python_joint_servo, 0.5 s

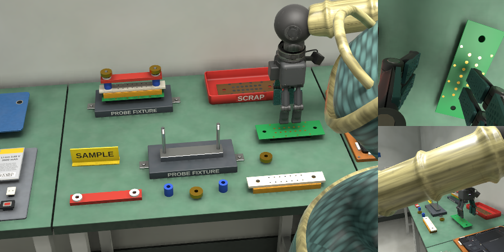R joints 132 61 45 115 -76 -76 -16, 651 -365 54, 1 0 -100, -87 50 -1, 67. Torso joints 479. Camera -243 524 963, 66 -44 -61, -57 -82 -3
arm.servo_j([2.301, 1.070, 0.789, 2.007, -1.324, -1.333, -0.271])
arm.gripper.move(0.067)
torso.move(0.479)

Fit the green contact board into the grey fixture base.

arm.servo_j([2.335, 1.120, 0.775, 2.109, -1.342, -1.350, -0.213])
